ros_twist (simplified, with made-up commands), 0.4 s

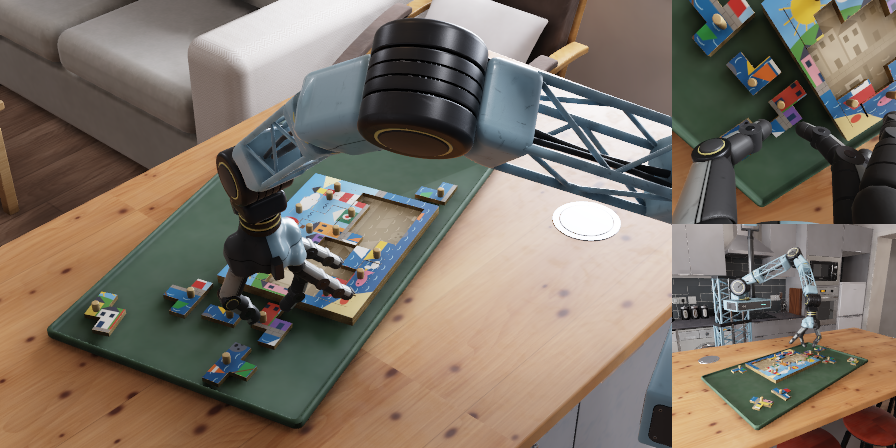R 763 31 66, 6 -14 -99, -65 -76 6, 32, tips 0 -29 176, 30 125 157, 0 26 178, -30 116 165. Base. Camera 73 1161 1160, 37 -73 -58, -90 -44 -3

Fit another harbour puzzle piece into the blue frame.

twist: {linear: {x: 0.040, y: -0.024, z: -0.037}, angular: {x: 0.00, y: 0.00, z: 0.00}}
gripper: {position: 0.021}
thumb: {thumb_x: 0.000, thumb_y: 0.012, thumb_z: 0.000}
index: {index_x: 0.000, index_y: 0.000, index_z: 0.000}
middle: {middle_x: 0.000, middle_y: -0.014, middle_z: 0.000}
ring: {ring_x: 0.000, ring_y: 0.009, ring_z: -0.008}
cmd_vel: {linear: {x: 0.000, y: 0.000}, angular: {z: 0.000}}
